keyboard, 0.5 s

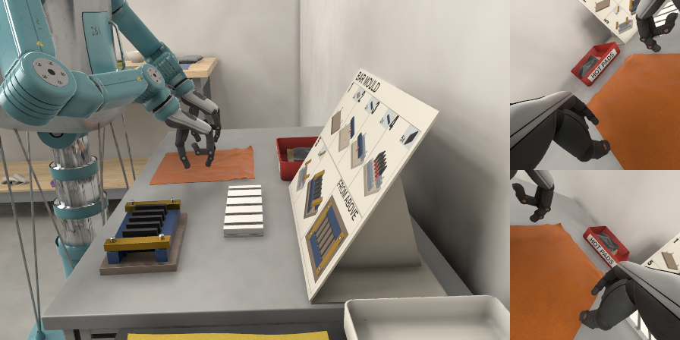R -149 339 1010, -1 100 0, 99 1 16, 20, tips 15 22 125, 15 71 125, 6 43 74. L -151 339 1230, 0 100 0, -99 -1 15, 20, tips 15 -23 124, 15 -72 125, 7 -43 74. Base. Camera 383, -1 34 94, 100 3 0

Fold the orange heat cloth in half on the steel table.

R> d11 f3 s1 e8 L> d10 f2 w1 q8
